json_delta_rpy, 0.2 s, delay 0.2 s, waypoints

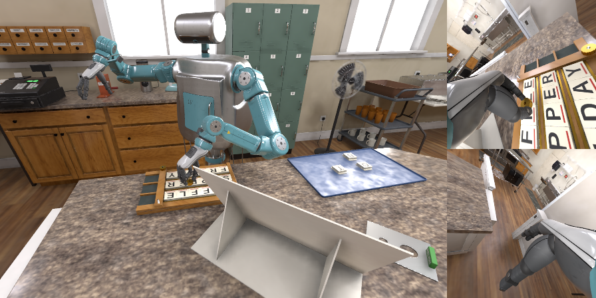R 421 -342 314, 0 0 -100, 100 0 0, 96, tips 15 -12 123, 21 106 124, 4 106 125. L 437 219 77, -1 -1 -100, -97 25 1, 9, tips 16 -30 124, 16 -64 125, 7 -45 63. Base. Camera 864 675 542, -72 -51 -48, -57 82 -1

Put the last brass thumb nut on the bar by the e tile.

{"right": {"position": {"x": 0.1, "y": -0.1, "z": 0.0}, "rotation": {"roll": 0.0, "pitch": 0.1, "yaw": 0.0}, "thumb": {"thumb_x": -0.1, "thumb_y": 0.0, "thumb_z": 0.0}}, "left": {"position": {"x": 38.4, "y": -11.9, "z": 1.2}, "rotation": {"roll": 0.1, "pitch": -0.5, "yaw": 34.2}, "grip": 0.00, "thumb": {"thumb_x": 1.0, "thumb_y": -13.0, "thumb_z": -4.0}, "index": {"index_x": 1.9, "index_y": 15.0, "index_z": -5.0}, "middle": {"middle_x": 0.0, "middle_y": 0.2, "middle_z": 0.2}}, "base": {"forward": -0.6, "left": 0.2, "turn_left": 0.0}}
